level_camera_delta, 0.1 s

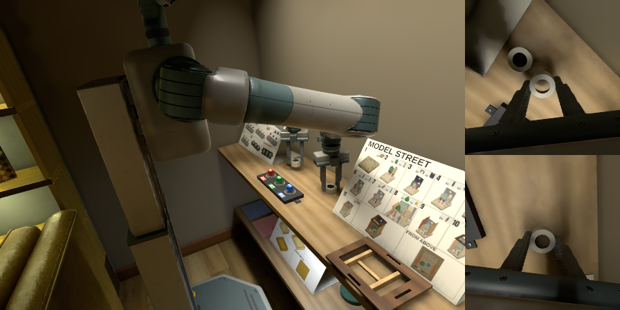R 330 629 938, 0 100 0, 100 0 4, 48. L 236 605 1170, 0 100 0, 94 0 -34, 48. Base. Camera 652, -6 41 91, 99 14 0

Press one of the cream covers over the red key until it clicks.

R500500500500500500489 L459458481500495501488 B500500500
